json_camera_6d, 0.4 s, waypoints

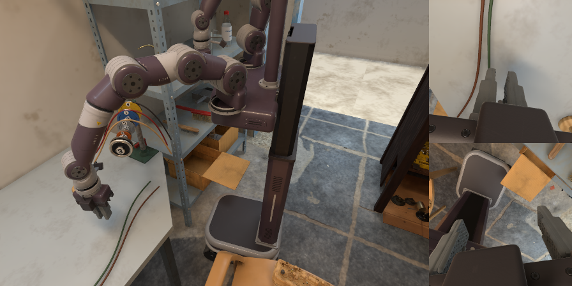R -47 -296 1116, 3 78 62, -29 -59 76, 94. L -358 230 825, 6 77 64, -99 -5 15, 15. Base. Camera 1599, -3 -78 -62
{"right": {"position": [-0.047, -0.296, 1.116], "rotation": [-0.958, 0.199, -0.207, -0.286, -0.587, 0.757], "gripper": 0.094}, "left": {"position": [-0.358, 0.230, 0.825], "rotation": [-0.143, 0.638, -0.757, -0.988, -0.048, 0.146], "gripper": 0.015}, "base": [0.000, 0.000, 0.000]}

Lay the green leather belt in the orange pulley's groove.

{"right": {"position": [-0.047, -0.297, 1.116], "rotation": [-0.961, 0.194, -0.197, -0.275, -0.594, 0.756], "gripper": 0.094}, "left": {"position": [-0.333, 0.267, 0.879], "rotation": [0.003, 0.620, -0.784, -0.999, 0.028, 0.018], "gripper": 0.015}, "base": [0.000, 0.000, -0.001]}
